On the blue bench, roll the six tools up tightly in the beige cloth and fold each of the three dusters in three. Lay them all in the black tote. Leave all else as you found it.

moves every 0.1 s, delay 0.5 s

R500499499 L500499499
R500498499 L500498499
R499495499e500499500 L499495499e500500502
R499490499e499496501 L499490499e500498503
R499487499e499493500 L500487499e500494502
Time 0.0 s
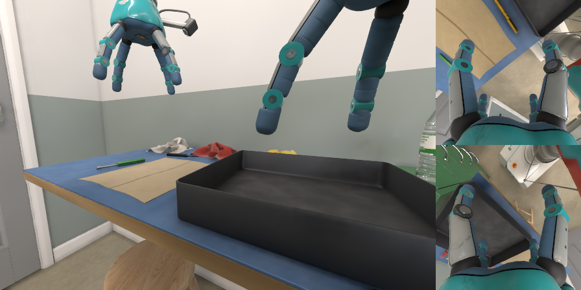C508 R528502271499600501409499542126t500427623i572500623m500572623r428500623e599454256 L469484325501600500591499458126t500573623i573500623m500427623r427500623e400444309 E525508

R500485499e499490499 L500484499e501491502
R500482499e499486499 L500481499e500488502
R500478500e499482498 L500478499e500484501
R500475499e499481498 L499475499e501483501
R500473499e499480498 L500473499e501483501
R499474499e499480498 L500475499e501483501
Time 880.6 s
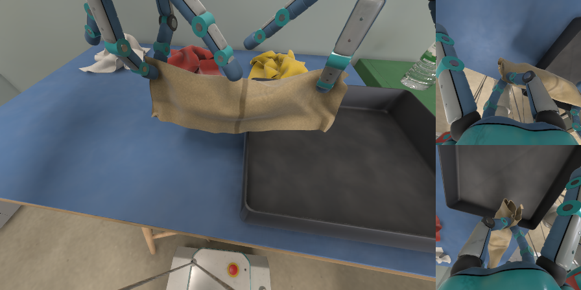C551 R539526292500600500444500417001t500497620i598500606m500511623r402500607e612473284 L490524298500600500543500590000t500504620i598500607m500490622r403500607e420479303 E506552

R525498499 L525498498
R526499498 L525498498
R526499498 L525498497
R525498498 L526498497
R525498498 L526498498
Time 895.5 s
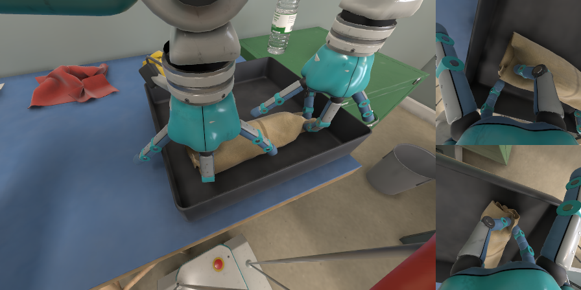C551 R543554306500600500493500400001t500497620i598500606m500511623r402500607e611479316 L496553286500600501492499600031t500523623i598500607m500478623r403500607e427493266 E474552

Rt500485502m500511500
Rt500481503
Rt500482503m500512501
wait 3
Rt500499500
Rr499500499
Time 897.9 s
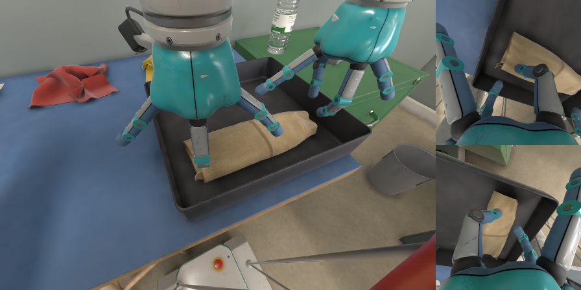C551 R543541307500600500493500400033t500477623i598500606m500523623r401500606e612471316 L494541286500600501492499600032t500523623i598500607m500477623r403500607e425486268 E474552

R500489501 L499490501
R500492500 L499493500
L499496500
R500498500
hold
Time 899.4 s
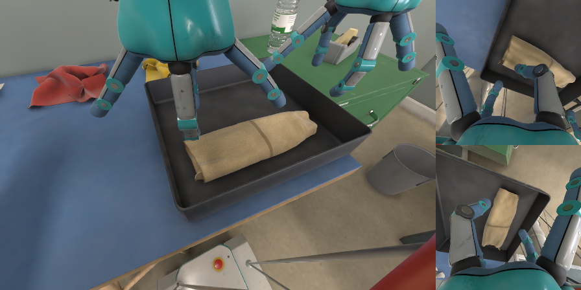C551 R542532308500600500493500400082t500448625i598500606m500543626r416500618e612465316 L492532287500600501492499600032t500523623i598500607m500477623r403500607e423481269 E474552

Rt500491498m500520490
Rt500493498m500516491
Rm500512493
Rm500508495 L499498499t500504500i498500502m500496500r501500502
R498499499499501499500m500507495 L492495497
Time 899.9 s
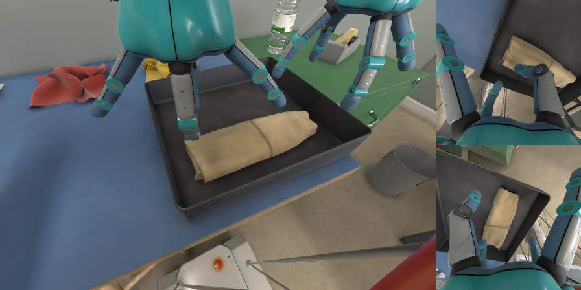C551 R542532308500600500493500400126t500434625i598500606m500576620r427500623e612465316 L492532287500600501492499600032t500523623i598500607m500477623r403500607e423481269 E474552

R495499499498502499500m500506496 L483490495e483500495
R492500498498503498500 L473486494
R490501497497504497500 L465483492
R489501498496505497500 L461482493
R489500498496505498500 L461484495500501500500
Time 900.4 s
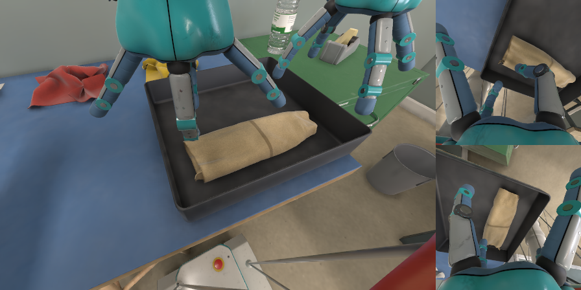C551 R542532308500600499493499400126t500427623i598500606m500594609r428500623e612466317 L491531287500600501492499600037t500526623i597500608m500475623r403500607e422481268 E474552

R490500498496504498500 L465490498501505502500
R490501498496504498500 L470495501503509504500
R490501498496505498500 L470497505504512506500
R490501497496505497500 L468499507505514507500
R490501497496504497500 L465500507505515507500
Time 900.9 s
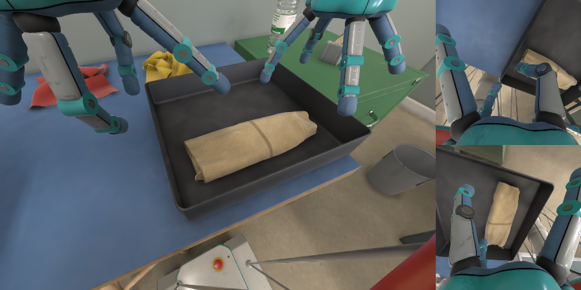C551 R536533308504600493485493401126t500427623i598500606m500599606r428500623e605469321 L472523284500600501492499600040t500527623i596500608m500473623r404500608e404478262 E474552

R489501498496504498500 L464499507505515507500
R489501498496504498500 L464499508505514507500
R490501498497504498500 L464500508506514507500
R490500498497504498500 L464500508506515507500
R490500497496505498500 L464500507505515507500
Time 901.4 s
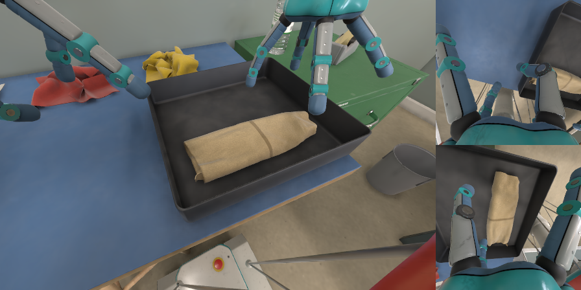C551 R530535306508598483475486404126t500427623i598500606m500599606r428500623e597473324 L452522288490599511519491598040t500527623i596500608m500473623r404500608e392473255 E474552

R490501497496505497500 L464500507505515507500
R490501498496504497500 L464499508505515506500
R489501498496504498500 L463499508505514506500
R489501498496504498500 L464500507506514507500
R491500498497504498500 L467500507505514506500
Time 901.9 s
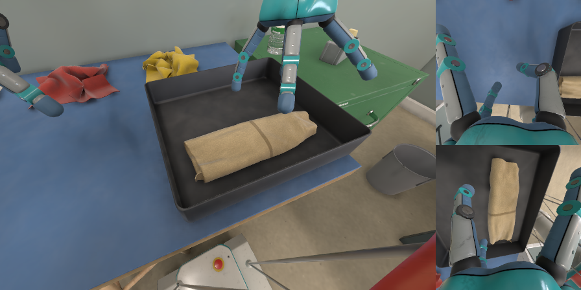C551 R525536306510597476467481408126t500427623i598500606m500599606r428500623e590476326 L433523292483596524544486589040t500527623i596500608m500473623r404500608e380469244 E474552

R492500498497504498500 L471499506504512505500
R494500498497503499500 L477499504504509505500
R496500499498502499500 L484499503503506503500
R498499499 L492498502501503501500
hold
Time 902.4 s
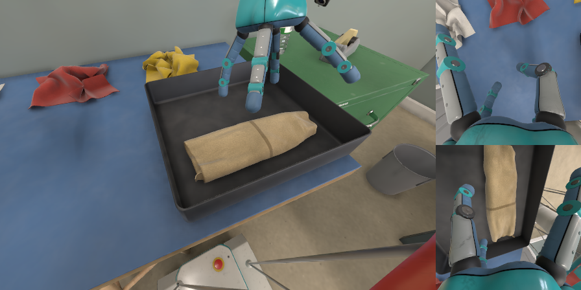C551 R518537305512594468458475413126t500427623i598500606m500599606r428500623e583479328 L412523298480590539570485570040t500527623i596500608m500473623r404500608e370466230 E474552

hold
hold
R500503499 L500499499
R500507499
R501510499
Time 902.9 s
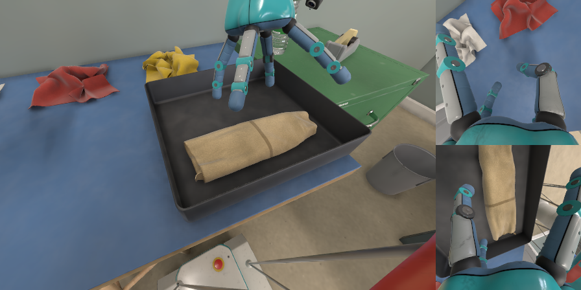C551 R517537304513593465456474414126t500427623i598500606m500599606r428500623e581480328 L406523299480588543576486564040t500527623i596500608m500473623r404500608e368465224 E474552

R501513499
R501515499
R500515499
R500514499
R500515499
R501514499
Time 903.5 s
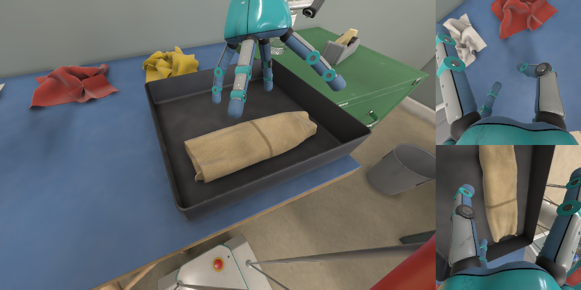C551 R517541304513593465456474414126t500427623i598500606m500599606r428500623e581482327 L405523299480588543576486564040t500527623i596500608m500473623r404500608e368465224 E474552

R501511499
R500508499
R500506499
hold
hold
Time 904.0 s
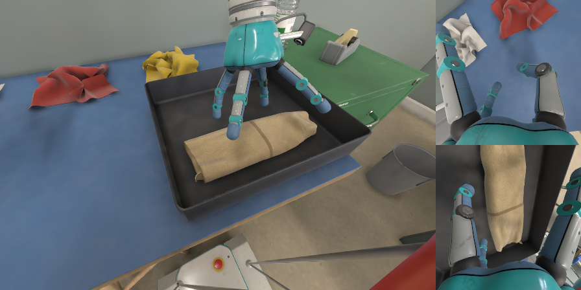C551 R517550304513593465456474414126t500427623i598500606m500599606r428500623e580487326 L405523299480588543576486564040t500527623i596500608m500473623r404500608e368465224 E474552

hold
R501499498
R502499496e501496501
R502499494e501496501
R502498494e502499500
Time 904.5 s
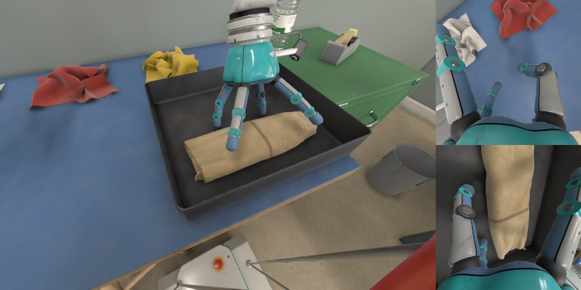C551 R517554304513593465456474414126t500427623i598500606m500599606r428500623e580489326 L405523299480588543576486564040t500527623i596500608m500473623r404500608e368465224 E474552

R503499493e503502499
R503499493
R503499493
R503499492
R503499492
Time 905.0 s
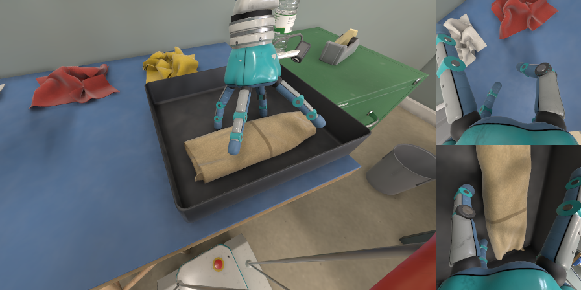C551 R518554302513593465456474414126t500427623i598500606m500599606r428500623e581488326 L405523299480588543576485564040t500527623i596500608m500473623r404500608e368465224 E474552

R503499493
R503499493
R504499492
R504499492
R503499492
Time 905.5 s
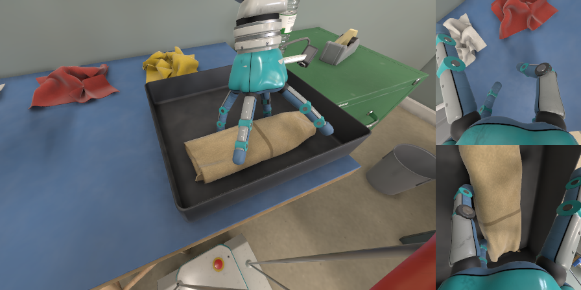C551 R519554298513593465456474414126t500427623i598500606m500599606r427500623e582489325 L405523299480588543576486564040t500527623i596500608m500473623r404500608e368465224 E474552

R503499493
R502499494
R502499495
R501499496
R501499498
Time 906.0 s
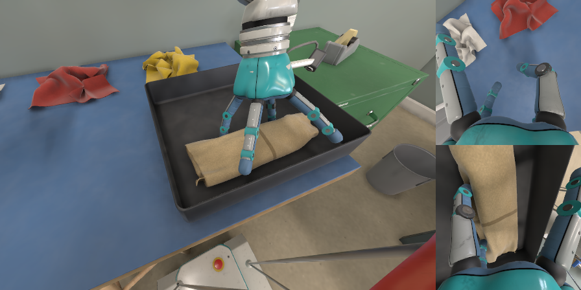C551 R521554294513593465456474414126t500427623i598500606m500599606r427500622e583489325 L405523299480588543576486564040t500527623i596500608m500473623r404500608e368465224 E474552

hold
hold
R500499499
hold
hold
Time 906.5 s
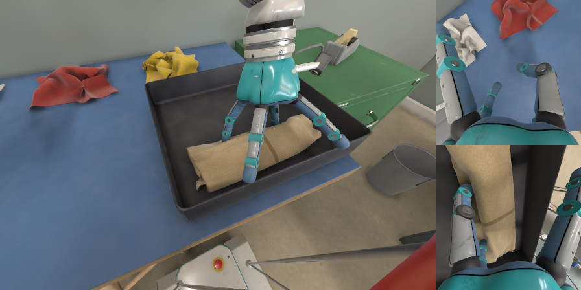C551 R521554293513593465456474414126t500427623i598500606m500599606r427500622e583490325 L405523299480588543576486564040t500527623i596500608m500473623r404500608e368465224 E474552

R501499498
R501499497
R502499496
R502500496
R502500496
R502499495
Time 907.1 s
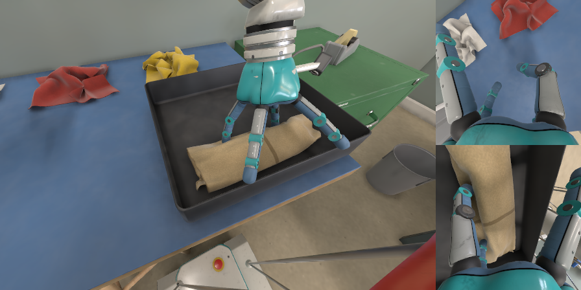C551 R521554292513593465456474414126t500427623i598500606m500599606r427500622e583490325 L405523299480588543576486564040t500527623i596500608m500473623r404500608e368465224 E474552

R502499495
R502499496
R501499497
R501499497
hold
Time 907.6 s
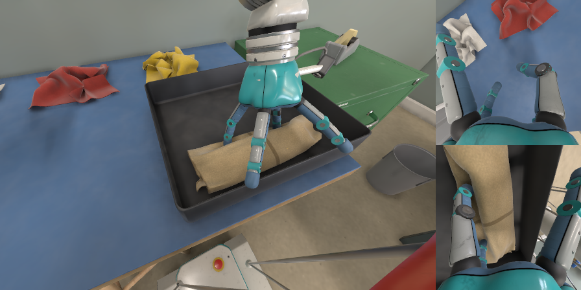C551 R522554290513593465456474414126t500427623i598500606m500599606r427500622e584490325 L405523299480588543576486564040t500527623i596500608m500473623r404500608e368465224 E474552

hold
hold
hold
hold
R500496501
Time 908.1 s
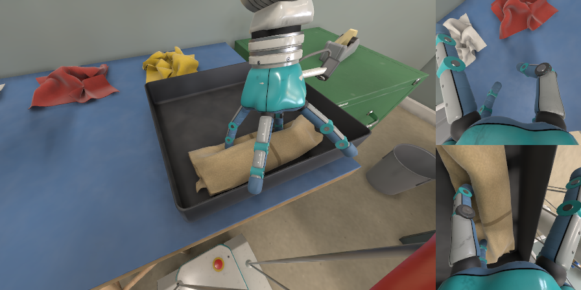C551 R522554289513593465456474414126t500427623i598500606m500599606r427500622e584491324 L405523299480588543576486564040t500527623i596500608m500473623r404500608e368465224 E474552

R499492502
R499487502
R500484501
R501482499
R502482497
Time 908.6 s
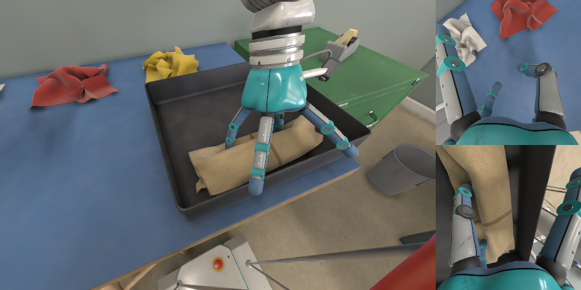C551 R523554289513593465456474414126t500427623i598500606m500599606r427500622e584490324 L405523299480588543576486564040t500527623i596500608m500473623r404500608e368465224 E474552

R503485493
R505489489
R507493486501500500500
R508496485
R507498486
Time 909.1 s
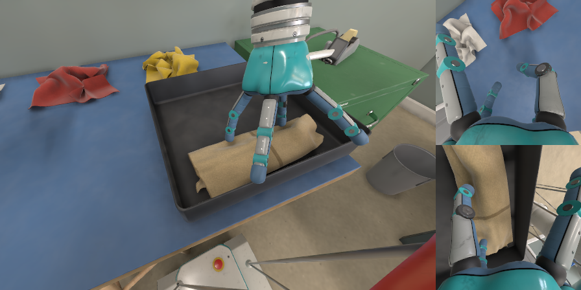C551 R522547290513593465456473414126t500427623i598500606m500599606r427500623e584486326 L405523299480588543576486564040t500527623i596500608m500473623r404500608e368465224 E474552

R506498487
R505498490
R504499493
R502499496
hold
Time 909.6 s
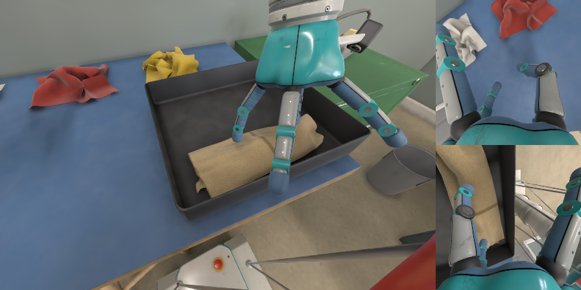C551 R525543283513593466456474414126t500427623i598500606m500599606r427500623e586485326 L405523299480588543576486564040t500527623i596500608m500473623r404500608e368465224 E474552

R500499499
hold
hold
R501501499500499500500
R501503498
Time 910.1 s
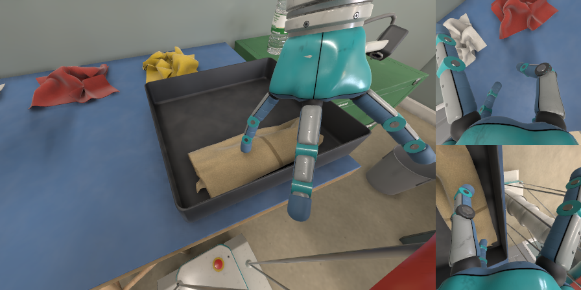C551 R527543279513593465456474414126t500427623i598500606m500599606r427500623e586486325 L405523299480588543576486564040t500527623i596500608m500473623r404500608e368465224 E474552

R501506498500498500500
R501508497500497500500
R501508497500496500500
R501507498500497500500
R501505498500498500500
R500503499
R500501499500499500500
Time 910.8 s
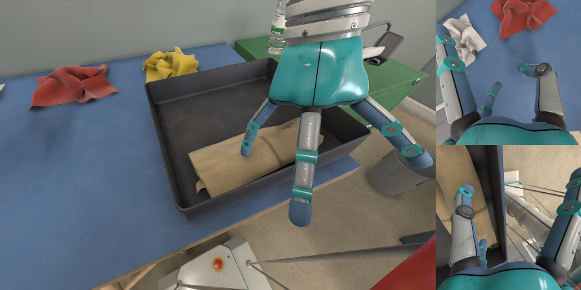C551 R527546279514593466459474413126t500427623i598500606m500599606r427500623e586488325 L405523299480588543576486564040t500527623i596500608m500473623r404500608e368465224 E474552

hold
hold
R501501499
R500502499
R500501499
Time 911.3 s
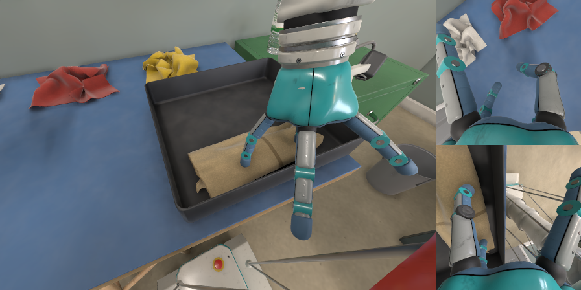C551 R527549278515593466462474411126t500427623i598500606m500599606r427500623e585490324 L405523299480588543576486564040t500527623i596500608m500473623r404500608e368465224 E474552

hold
hold
R501501500
R500503500
hold
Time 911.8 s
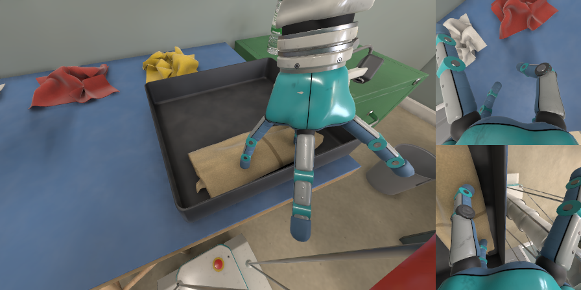C551 R527550278516593466462474411126t500427623i598500606m500599606r427500623e585490324 L405523299480588543576486564040t500527623i596500608m500473623r404500608e368465224 E474552

hold
hold
R501501499
R501502499
R500501499
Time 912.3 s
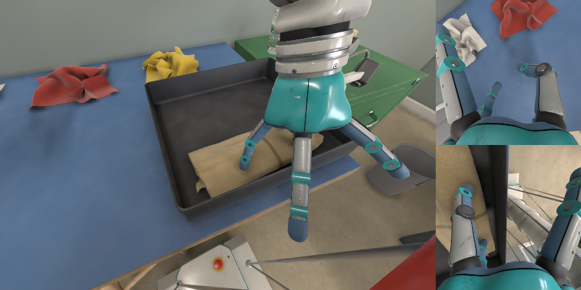C551 R528551278516593466462474411126t500427623i598500606m500599606r427500623e585491324 L405523299480588543576486564040t500527623i596500608m500473623r404500608e368465224 E474552

hold
Rr500500501
hold
Rr501500502
Rr500500501
Rr501500500
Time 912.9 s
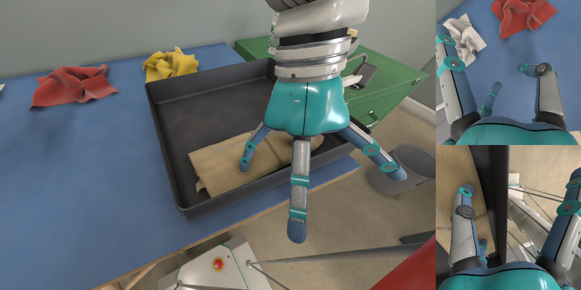C551 R528551278515593466462474411126t500427623i598500606m500599606r428500623e585492324 L405523299480588543576486564040t500527623i596500608m500473623r404500608e368465224 E474552

Rr499500498
Rr492500495
R501501500r492500495
R500502500r498500498
R500501499r504500501
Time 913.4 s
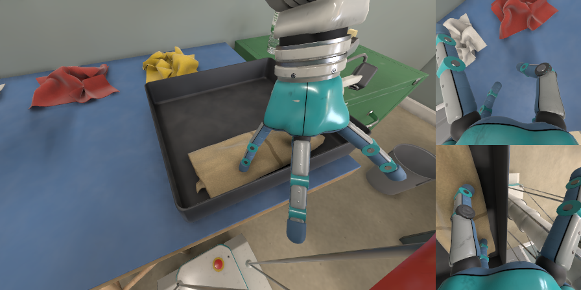C551 R528551278515593466462474411126t500427623i598500606m500599606r427500624e585491324 L405523299480588543576486564040t500527623i596500608m500473623r404500608e368465224 E474552

Rr505500503
Rr509500505
hold
Rr510500505
Rr512500505
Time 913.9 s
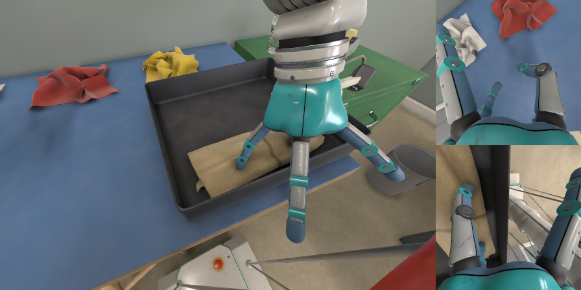C551 R527552278515593466462474411126t500427623i598500606m500599606r423500620e585492324 L405523299480588543576486564040t500527623i596500608m500473623r404500608e368465224 E474552

Rr512500505
Rr510500503
Rr504500500
Rr493500496
Rr492500495
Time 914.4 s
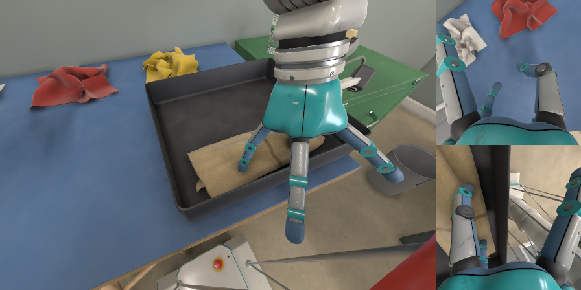C551 R527552278515593466463474411126t500427623i598500606m500599606r427500624e585492324 L405523299480588543576485564040t500527623i596500608m500473623r404500608e368465224 E474552

R501501500r488500494
Rr490500495
Rr496500499
Rr501500502
Rr503500503
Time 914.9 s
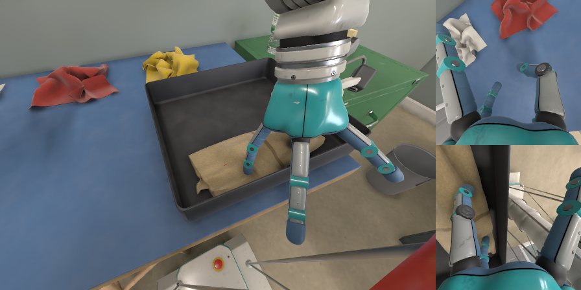C551 R527552278515593466463473411126t500427623i598500606m500599606r432500625e585492324 L405523299480588543576486564040t500527623i596500608m500473623r404500608e368465224 E474552

R500499500r503500502
R500498501
R499497503
R498497504
R498496505
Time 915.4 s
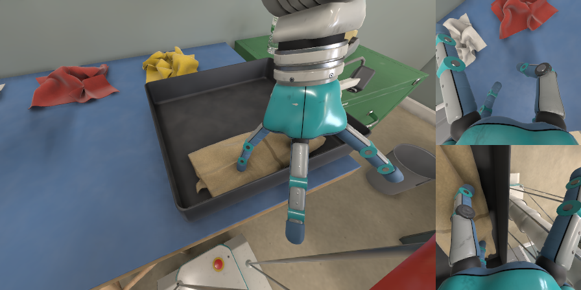C551 R528552278515593466462474411126t500427623i598500606m500599606r424500621e585492324 L405523299480588543576486564040t500527623i596500608m500473623r404500608e368465224 E474552

R497496505
R497496505
R498496505
R498496505
R498497504
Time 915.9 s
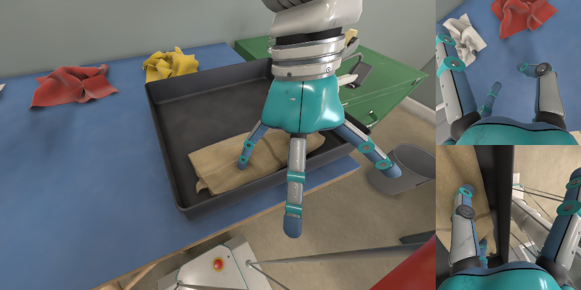C551 R527552280515593466462474411126t500427623i598500606m500599606r427500623e585491324 L405523299480588543576486564040t500527623i596500608m500473623r404500608e368465224 E474552

R498497503
R499497502
R500498501r501500500
Rr501500500
R500499500r500500499
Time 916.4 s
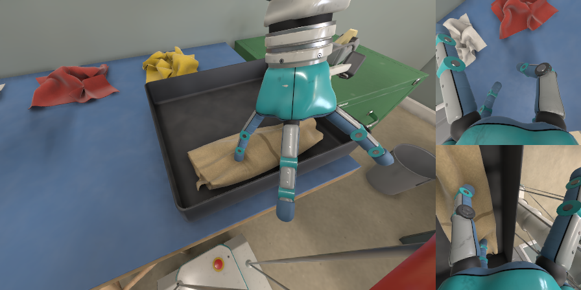C551 R525550283516593466462474411126t500427623i598500606m500599606r427500623e584489325 L405523299480588543576486564040t500527623i596500608m500473623r404500608e368465224 E474552

Rr499500500
hold
hold
R500498499
R500495500
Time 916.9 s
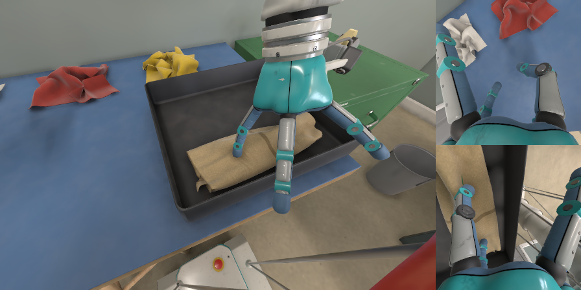C551 R525549284515593466462474411126t500427623i598500606m500599606r428500623e584489325 L405523299480588543576486564040t500527623i596500608m500473623r404500608e368465224 E474552

R500492502
R498491505
R497492508500501500500
R496495511500502500500
R495499513
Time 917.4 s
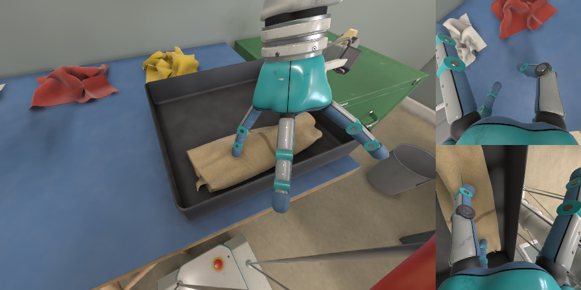C551 R525549284516593466462474411126t500427623i598500606m500599606r427500623e584489325 L405523299480588543576486564040t500527623i596500608m500473623r404500608e368465224 E474552

R495501514500502500500
R495502513500502500500
R496506511
R497510507500501500500
R499511503
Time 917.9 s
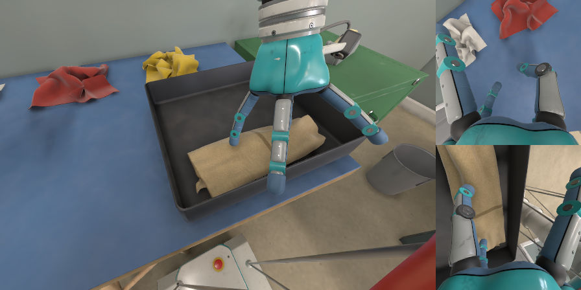C551 R523546288515593466461474412126t500427623i598500606m500599606r427500623e584486326 L406523299480588543576486564040t500527623i596500608m500473623r404500608e368465224 E474552

R500511500
R501509499
R501506499
R500502499
hold
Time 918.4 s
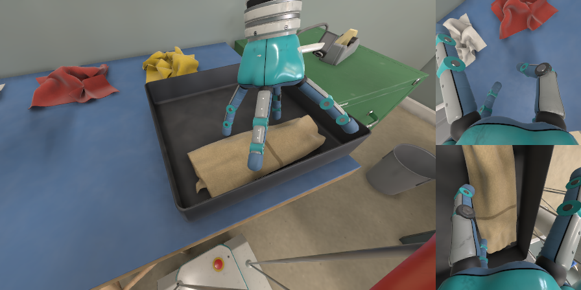C551 R521550294514593465458474413126t500427623i598500606m500599606r427500623e583488325 L405523299480588543576486564040t500527623i596500608m500473623r404500608e368465224 E474552

hold
hold
R501499498
R502499496
R502499495
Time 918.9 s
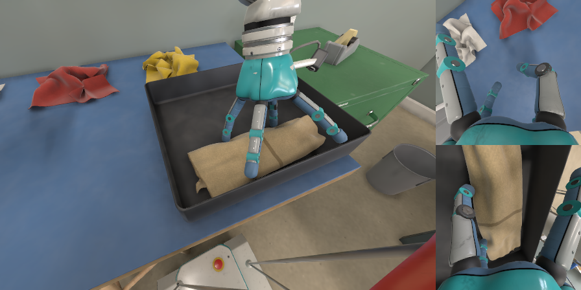C551 R521554294514593465458474413126t500427623i598500606m500599606r427500623e583490325 L405523299480588543576486564040t500527623i596500608m500473623r404500608e368465224 E474552

R502498494
R503499493
R503499493
R503499493
R503499493
R503499494
